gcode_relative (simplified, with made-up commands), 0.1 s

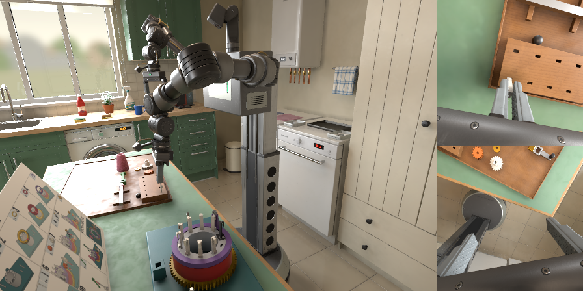R 373 -228 346, 0 0 -100, 50 -87 0, 110. L 519 194 83, 14 -2 -99, -17 -99 0, 8. Base. Camera 743 1053 482, -47 -83 -31, -86 50 -4

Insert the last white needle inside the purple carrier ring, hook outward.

T2 G91 G1 X0.2 Y10.6 Z17.9 A0.1 B0.1 C-1.0 S0.0
